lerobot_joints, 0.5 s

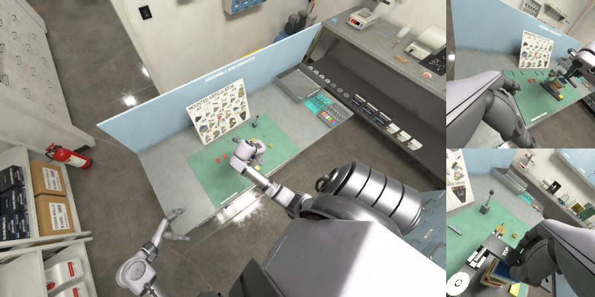R joints -13 5 104 -32 -99 100, 295 -410 174, 0 -2 -100, -22 -98 2, 26, tips 15 25 124, 22 66 125, 5 67 125, -12 43 55, -28 40 51. L joints -14 6 120 60 -90 8, 298 94 244, -50 -67 -55, -86 47 21, 96, tips 15 12 123, 26 -105 124, 5 -106 125, -16 -106 122, -40 -102 103. Torso joints 752. Base. Head -48 66. Camera 200 -44 962, 27 -30 -91, -74 -67 0
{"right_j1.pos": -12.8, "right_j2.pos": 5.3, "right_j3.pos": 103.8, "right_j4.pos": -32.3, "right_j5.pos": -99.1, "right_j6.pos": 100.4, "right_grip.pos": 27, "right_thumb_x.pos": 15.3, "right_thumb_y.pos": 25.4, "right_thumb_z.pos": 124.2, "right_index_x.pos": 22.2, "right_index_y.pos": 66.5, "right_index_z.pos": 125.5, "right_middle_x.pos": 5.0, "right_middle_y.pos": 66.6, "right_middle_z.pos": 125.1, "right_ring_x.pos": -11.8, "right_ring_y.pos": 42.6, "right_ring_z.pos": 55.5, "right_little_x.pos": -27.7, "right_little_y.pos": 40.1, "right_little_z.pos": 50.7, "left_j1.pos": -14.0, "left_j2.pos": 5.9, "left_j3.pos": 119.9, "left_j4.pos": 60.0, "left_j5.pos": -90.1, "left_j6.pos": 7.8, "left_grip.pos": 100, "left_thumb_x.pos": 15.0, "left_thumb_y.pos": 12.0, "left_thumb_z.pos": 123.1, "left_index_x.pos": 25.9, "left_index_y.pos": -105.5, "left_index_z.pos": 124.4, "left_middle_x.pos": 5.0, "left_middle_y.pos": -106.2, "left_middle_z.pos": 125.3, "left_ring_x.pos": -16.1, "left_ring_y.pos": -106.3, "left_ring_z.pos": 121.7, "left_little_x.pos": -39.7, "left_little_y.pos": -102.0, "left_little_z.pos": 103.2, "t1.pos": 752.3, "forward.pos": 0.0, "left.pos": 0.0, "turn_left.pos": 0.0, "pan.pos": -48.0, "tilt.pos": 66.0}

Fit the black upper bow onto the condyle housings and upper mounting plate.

{"right_j1.pos": -12.9, "right_j2.pos": 5.2, "right_j3.pos": 102.1, "right_j4.pos": -32.3, "right_j5.pos": -97.6, "right_j6.pos": 101.3, "right_grip.pos": 11, "right_thumb_x.pos": 18.3, "right_thumb_y.pos": 52.4, "right_thumb_z.pos": 115.1, "right_index_x.pos": 21.2, "right_index_y.pos": 51.9, "right_index_z.pos": 120.8, "right_middle_x.pos": 5.0, "right_middle_y.pos": 55.0, "right_middle_z.pos": 120.4, "right_ring_x.pos": -11.6, "right_ring_y.pos": 42.5, "right_ring_z.pos": 55.7, "right_little_x.pos": -27.3, "right_little_y.pos": 39.4, "right_little_z.pos": 51.3, "left_j1.pos": -14.0, "left_j2.pos": 5.9, "left_j3.pos": 119.9, "left_j4.pos": 59.9, "left_j5.pos": -90.1, "left_j6.pos": 7.8, "left_grip.pos": 100, "left_thumb_x.pos": 15.0, "left_thumb_y.pos": 11.9, "left_thumb_z.pos": 123.1, "left_index_x.pos": 25.9, "left_index_y.pos": -105.4, "left_index_z.pos": 124.4, "left_middle_x.pos": 5.0, "left_middle_y.pos": -106.2, "left_middle_z.pos": 125.3, "left_ring_x.pos": -16.1, "left_ring_y.pos": -106.3, "left_ring_z.pos": 121.7, "left_little_x.pos": -39.7, "left_little_y.pos": -102.0, "left_little_z.pos": 103.2, "t1.pos": 752.4, "forward.pos": 0.1, "left.pos": -0.2, "turn_left.pos": 0.0, "pan.pos": -48.0, "tilt.pos": 66.0}
